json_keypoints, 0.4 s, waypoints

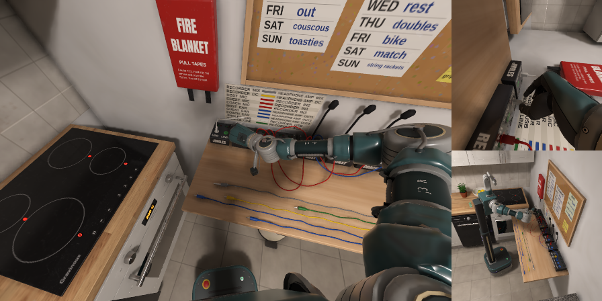R 632 -131 1003, 80 -20 -57, 33 93 14, 9, tips 15 30 124, 15 63 125, 7 44 73, -10 40 65, -21 39 59. Base. Head -7 52. Camera 129 -13 1537, 61 -7 -79, -12 -99 0
{"arm": {"points": [536.4, -107.6, 1071.7, 627.3, -144.5, 1001.2, 636.8, -117.8, 1005.3], "thumb": [14.8, 30.1, 124.4], "index": [15.2, 63.4, 125.4], "middle": [6.7, 44.2, 73.3], "ring": [-10.1, 40.5, 65.3], "little": [-21.2, 39.2, 58.8]}, "base": [0.0, 0.0, 0.000], "head": [-0.121, 0.900]}

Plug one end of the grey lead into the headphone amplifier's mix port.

{"arm": {"points": [522.8, -105.1, 1080.8, 614.2, -141.8, 1010.8, 623.6, -115.3, 1014.9], "thumb": [14.9, 30.2, 124.4], "index": [15.1, 63.1, 125.3], "middle": [6.2, 43.7, 74.3], "ring": [-10.1, 40.5, 65.8], "little": [-21.3, 39.2, 59.7]}}
